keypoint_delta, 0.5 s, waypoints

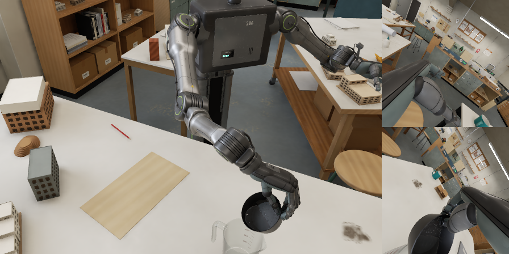R 271 698 534, 18 92 -35, 97 -22 -6, 0, tips 18 48 148, 25 64 149, 4 61 149, -15 56 143, -33 61 130. L 859 615 1109, 22 35 -91, -97 3 -22, 114, tips 18 13 147, 25 -124 148, 5 -124 149, -15 -125 145, -33 -123 122. Camera 941, 1 61 79, 100 -2 0

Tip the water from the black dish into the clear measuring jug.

R466490478550495519546486513t502526488i499484494m501496498r501497498l500500500 L500500500501500500501500500
